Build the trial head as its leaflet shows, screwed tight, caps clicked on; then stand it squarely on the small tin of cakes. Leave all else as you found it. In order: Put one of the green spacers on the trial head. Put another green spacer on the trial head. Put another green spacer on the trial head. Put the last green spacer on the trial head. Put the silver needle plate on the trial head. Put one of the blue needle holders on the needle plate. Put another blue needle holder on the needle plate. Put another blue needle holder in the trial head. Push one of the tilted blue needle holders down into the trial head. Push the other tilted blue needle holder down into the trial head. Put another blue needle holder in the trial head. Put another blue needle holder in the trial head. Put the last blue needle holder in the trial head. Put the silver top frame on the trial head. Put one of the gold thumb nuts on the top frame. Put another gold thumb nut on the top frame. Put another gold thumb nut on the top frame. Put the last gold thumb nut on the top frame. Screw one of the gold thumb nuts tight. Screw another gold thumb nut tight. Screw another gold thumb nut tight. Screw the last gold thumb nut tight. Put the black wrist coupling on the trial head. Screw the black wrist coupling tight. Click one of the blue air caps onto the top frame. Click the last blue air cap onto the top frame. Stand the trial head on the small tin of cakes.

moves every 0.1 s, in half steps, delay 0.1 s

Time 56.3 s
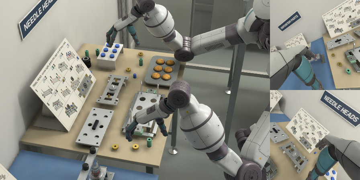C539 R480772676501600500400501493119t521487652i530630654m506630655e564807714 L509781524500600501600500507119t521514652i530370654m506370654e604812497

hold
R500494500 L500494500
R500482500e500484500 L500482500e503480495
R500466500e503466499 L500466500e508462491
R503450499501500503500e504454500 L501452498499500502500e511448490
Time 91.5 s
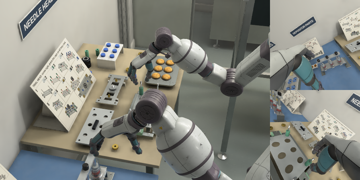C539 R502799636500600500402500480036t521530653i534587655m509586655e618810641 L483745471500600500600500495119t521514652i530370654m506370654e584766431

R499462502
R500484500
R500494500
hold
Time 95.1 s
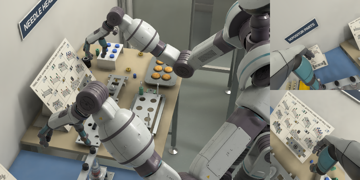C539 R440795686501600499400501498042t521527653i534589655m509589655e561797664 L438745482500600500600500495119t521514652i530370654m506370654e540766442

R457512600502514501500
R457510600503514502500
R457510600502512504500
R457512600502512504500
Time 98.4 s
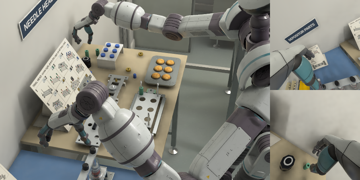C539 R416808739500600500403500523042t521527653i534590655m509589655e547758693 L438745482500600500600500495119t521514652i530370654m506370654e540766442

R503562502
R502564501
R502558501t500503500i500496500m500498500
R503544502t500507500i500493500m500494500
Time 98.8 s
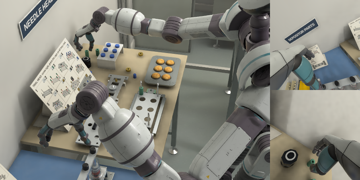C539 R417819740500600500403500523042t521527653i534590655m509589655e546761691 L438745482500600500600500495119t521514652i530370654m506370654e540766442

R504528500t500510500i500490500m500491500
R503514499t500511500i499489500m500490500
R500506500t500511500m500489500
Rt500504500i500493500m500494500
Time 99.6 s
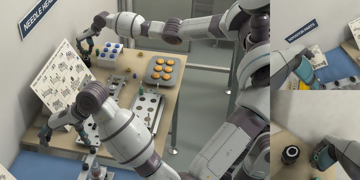C539 R418826740500600500403500523013t521540653i534573655m509573655e546762689 L438745482500600500600500495119t521514652i530370654m506370654e540766442

Rt501510497
R500496500t501509498i499493498m500496499
R500476500t501509498
R502452497m499495498
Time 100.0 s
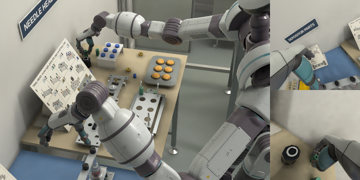C539 R418826740500600500403500523011t521542653i534574655m509574654e546762689 L438745482500600500600500495119t521514652i530370654m506370654e540766442

R514440478500496500500t501510497
R529444455500488500500t502511497
R543454433500482500500
R549460417498480499500e571536529
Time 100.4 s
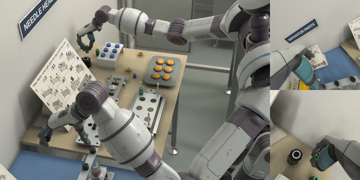C539 R422814733500600501401499517011t521542653i534574655m508573654e553766694 L438745482500600500600500495119t521514652i530370654m506370654e540766442

R553466410498478499500e568528527
R553466410498476499500
R551466409496476500500
R551468409497478498500
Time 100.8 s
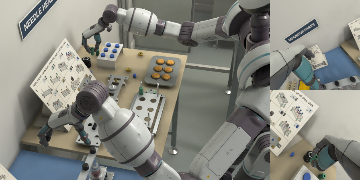C539 R431807716499600502400499503011t521542653i534574655m508573654e568773699 L438745482500600501600500495119t521514652i530370654m506370654e540766442

R551468409497478498500
R551466409497476498500
R551466409497476498500
R551466409498476499500
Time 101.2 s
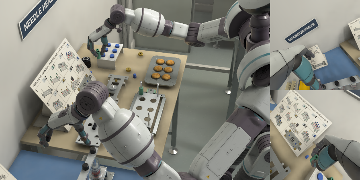C539 R444799694499600501401499484011t521542653i534574655m508573654e578776703 L438745482500600500600500495119t521514652i530370654m506370654e540766442

R551466409498476499500
R551466409497478498500
R550466408497478498500
R550470408497476498500
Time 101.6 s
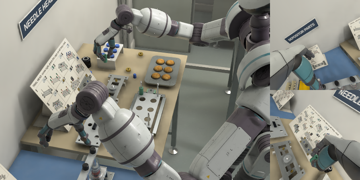C539 R456791674499600501405499467010t521542653i534574655m508573654e583777705 L438745482500600500600500495119t521514652i530370654m506370654e540766442

R551476407499476497500
R552482408499476497500
R552492405498476499500
R553500403497476498500
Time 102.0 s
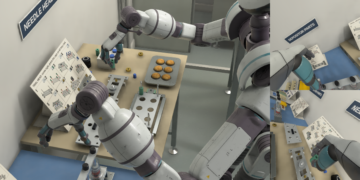C539 R467787654499600501413500451010t521542653i534574655m508573654e585778705 L438745482500600500600500495119t521514652i530370654m506370654e540766442

R553504403497476498500t501510497i498493498m500497499
R553504403498476499500e499522480
R553506403498476499500
R553506403498476499500
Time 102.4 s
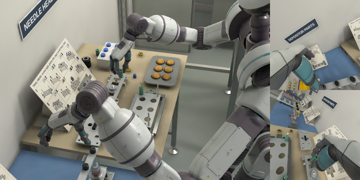C539 R479788633499600501423500437011t521543653i533574655m508573654e586782702 L438745482500600500600500495119t521514652i530370654m506370654e540766442

R553506403498476499500
R552506405498476499500
R553506403498476499500
R553506403498476499500e479526463
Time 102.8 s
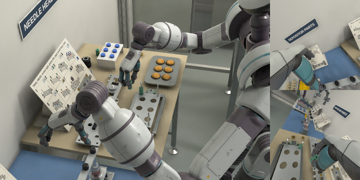C539 R491789612499600500435500424011t521543653i533574655m508573654e584786697 L438745482500600500600500495119t521514652i530370654m506370654e540766442

R552506405499476497500e475528458
R550506404499476497500
R551504407500476500500
R548504414500478500500
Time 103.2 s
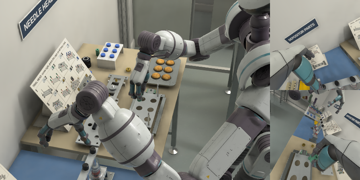C539 R501790594500600500448500414011t521543653i533574655m508573654e579791689 L438745482500600500600500495119t521514652i530370654m506370654e540766442

R538502434498484499500
R526502452498488499500
R514502475
hold
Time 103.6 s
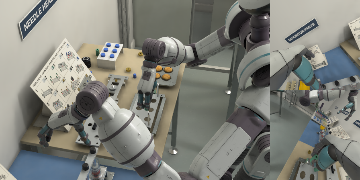C539 R510791578500600501460500408011t521543653i533574655m508573654e574794682 L438745482500600500600500495119t521514652i530370654m506370654e540766442

hold
hold
hold
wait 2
R503502499t500510497i499492497
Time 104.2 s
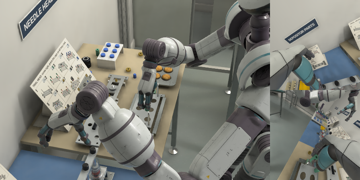C539 R510791578500600500460500408011t521543653i533574655m508573654e574795681 L438745482500600500600500495119t521514652i530370654m506370654e540766442

R504506500
R504508500
R504508500
R506508502
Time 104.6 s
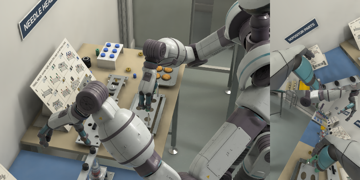C539 R511792578500600500460500408010t520543653i534573655m508573654e575795682 L438745482500600500600500495119t521514652i530370654m506370654e540766442

R504508500
R503508499
R502508501
R502510501
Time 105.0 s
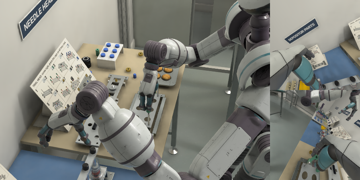C539 R512794578500600500460500408010t520543653i534573654m508573654e577795682 L438745482500600500600500495119t521514652i530370654m506370654e540766442

R500510500
R500510500
R500510500t502510497
R500508500
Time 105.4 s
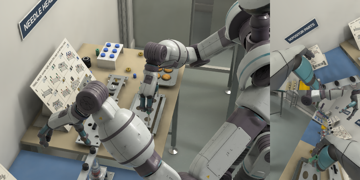C539 R512796579500600500460500408010t520543653i534573654m508573654e578796682 L438745482500600500600500495119t521514652i530370654m506370654e540766442

hold
hold
hold
R500522500e517512496
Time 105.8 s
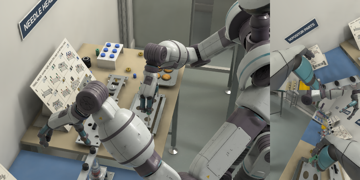C539 R512797579500600500460500408010t520542653i534573654m508573654e579796683 L438745482500600500600500495119t521514652i530370654m506370654e540766442

R500548500
R501564498
R500564500
R500558500
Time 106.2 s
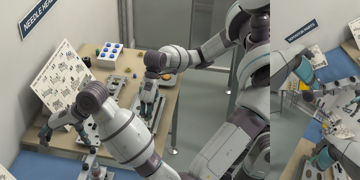C539 R512807579500600500460500408010t520542653i534573654m508573654e584799682 L438745482500600500600500495119t521514652i530370654m506370654e540766442

R501546498t502508498i499494498m500498499
R500528500t501503500i500498500m500499500
R500512500t500499500i500501500m500501500
hold
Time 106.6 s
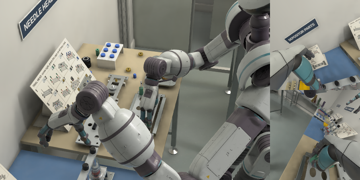C539 R512816579500600500460500408012t520541653i534573655m508573654e589800683 L438745482500600500600500495119t521514652i530370654m506370654e540766442

Rt500499500i500501500m500501500
R500500500i500501500m500501500
Rt500497500i500503500m500504500
Rt500493500i500509500m500508500
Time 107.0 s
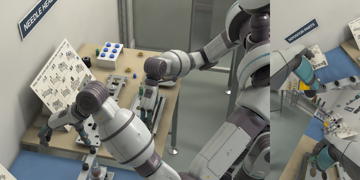C539 R512816579500600500460500408015t520540653i534575655m508575654e589800683 L438745482500600500600500495119t521514652i530370654m506370654e540766442

Rt501491500i500511500m500510500
hold
Rt501496500
Rm501502500
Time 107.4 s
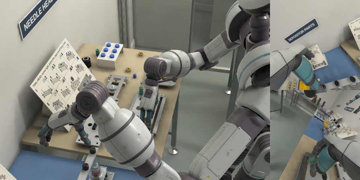C539 R512816579500600500460500408034t521531653i534586655m508585654e589800683 L438745482500600500600500495119t521514652i530370654m506370654e540766442

hold
R500496500
R500494500
R500494500
R500480500
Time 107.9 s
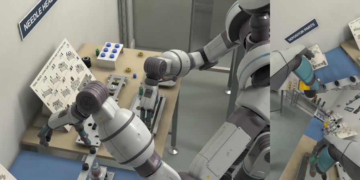C539 R512815579500600500460500408036t521530653i534586655m509586654e589800683 L438745482500600500600500495119t521514652i530370654m506370654e540766442

R500460500
R498438503
R497424508500502500500e463486498
R490428522498508499500t500497500i499503500m500503500
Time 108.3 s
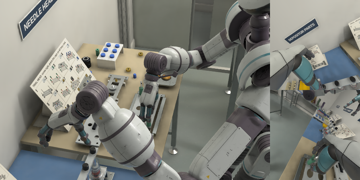C539 R512807579499600500460500408036t521530653i534586655m509587654e585798683 L438745482500600500600500495119t521514652i530370654m506370654e540766442

R481450545499518497500
R470474569501526498500t500497500
R462494585500532500500i500501500
R459506593500536500500
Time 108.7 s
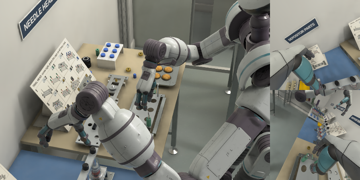C539 R508795588500600500449500414041t521528653i533589655m509589654e583794687 L438745482500600500600500495119t521514652i530370654m506370654e540766442

R458506594500538500500
R455506595500538500500e541490529
R455508595502538501500e538492522
R456508593502538501500
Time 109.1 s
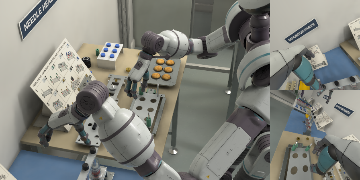C539 R498796608501600499428500431042t521527653i533589655m509589654e592791695 L438745482500600500600500495119t521514652i530370654m506370654e540766442

R458508594502538501500
R458508594502536501500
R458508594502536501500
R456508593502538501500
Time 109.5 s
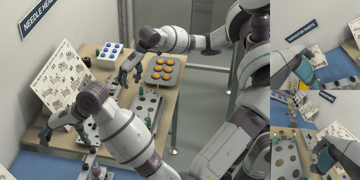C539 R489798629500600499411500454042t521527653i533589655m509589654e598789699 L438745482500600500600500495119t521514652i530370654m506370654e540766442

R456508593502538501500
R458508594502538501500
R458508594502538501500
R456508593502538501500e492504495
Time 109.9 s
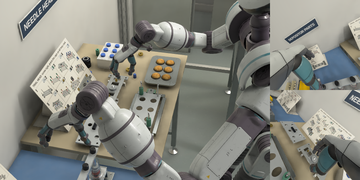C539 R479799649500600499402500481042t521527653i533589655m509589654e600788701 L438745482500600500600500495119t521514652i530370654m506370654e540766442

R456506593502536501500e485506493
R458508592502536501500e483502494
R456508593502538501500
R456506593502538501500
